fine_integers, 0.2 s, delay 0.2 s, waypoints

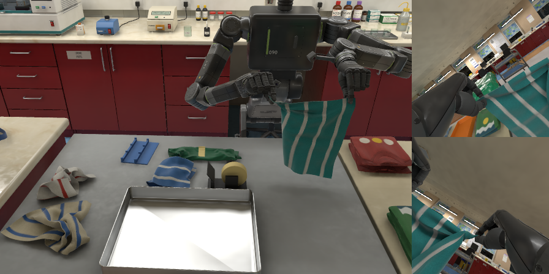R 616 -110 1089, 93 20 -30, 29 6 95, 0, tips 14 43 125, 18 53 126, 7 45 63, -10 43 56, -22 42 51. L 616 119 1089, 63 0 -77, -77 0 -63, 0, tips 16 -40 124, 17 -54 124, 7 -45 63, -10 -43 56, -22 -42 51. Base. Camera 1579 -262 1520, -86 -4 -51, -5 100 0
61559,-11006,108864,12991,16106,11838,0,1437,4291,12499,1823,5342,12634,660,4477,6260,-1011,4264,5559,-2193,4181,5082,61595,11897,108902,-18241,18266,-6498,0,1647,-3971,12367,1684,-5392,12450,661,-4482,6281,-1015,-4294,5608,-2173,-4168,5111,0,0,0

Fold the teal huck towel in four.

60560,-11052,106864,13077,16114,11731,0,1682,5788,11950,1985,3575,11899,660,4478,6301,-966,4130,5683,-2120,4075,5199,60596,11851,106902,-17708,17725,-7177,0,1663,-5061,11969,1838,-4389,12055,660,-4481,6267,-1048,-4238,5553,-2129,-4165,5107,45,-1,1
